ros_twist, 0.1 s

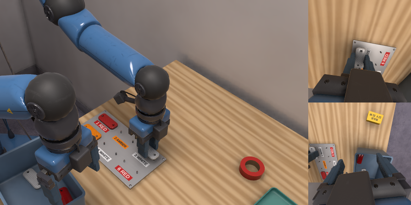R 624 -132 148, 7 1 -100, 0 -100 -1, 94. L 644 100 34, 0 0 -100, -18 -98 0, 27. Camera 945 -380 743, -38 62 -69, 83 56 5

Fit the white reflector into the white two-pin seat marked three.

right_twist: {linear: {x: 0.000, y: 0.000, z: 0.000}, angular: {x: 0.00, y: 0.00, z: 0.00}}
right_gripper: {position: 0.094}
left_twist: {linear: {x: -0.002, y: 0.001, z: -0.020}, angular: {x: 0.00, y: 0.00, z: 0.00}}
left_gripper: {position: 0.017}
